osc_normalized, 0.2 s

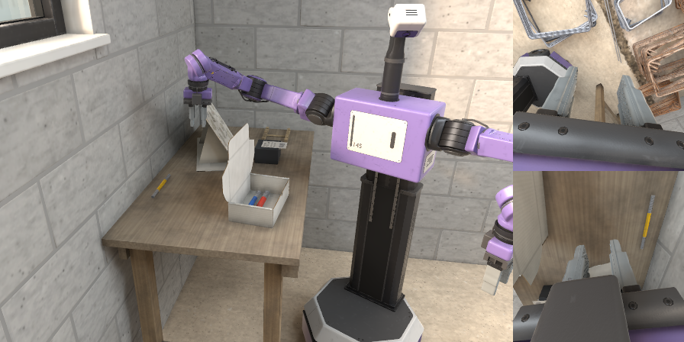R 435 -539 316, 3 -4 -100, 63 -77 5, 30. L 504 469 162, -1 -1 -100, 97 -23 -1, 52. Base. Camera 1444 499 801, -72 -55 -43, -61 79 0

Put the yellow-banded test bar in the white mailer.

[-0.055, -0.280, -0.104, -0.019, -0.009, -0.049, 0.36, 0.000, 0.000, 0.000, 0.000, 0.000, 0.000, -0.11, 0.000, 0.000, 0.000]
